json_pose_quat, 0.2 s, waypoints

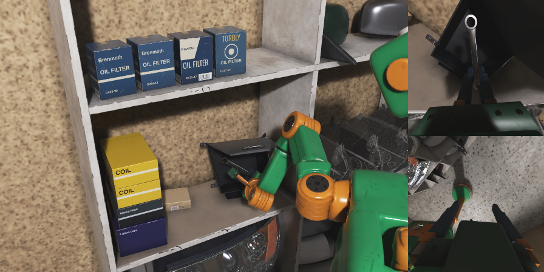R 347 -252 369, 0 0 -100, 0 -100 0, 80. L 422 384 109, 91 30 -29, 41 -44 80, 13. Camera -578 184 743, 85 30 -44, 32 -95 -3
{"right": {"position": [0.347, -0.252, 0.369], "rotation": [0.001, 1.000, 0.000, 0.000], "gripper": 0.080}, "left": {"position": [0.422, 0.384, 0.109], "rotation": [0.196, 0.635, 0.492, 0.562], "gripper": 0.013}}

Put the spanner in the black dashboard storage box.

{"right": {"rotation": [0.001, 1.000, 0.000, 0.001]}, "left": {"position": [0.442, 0.397, 0.102], "rotation": [0.197, 0.635, 0.494, 0.561], "gripper": 0.000}}
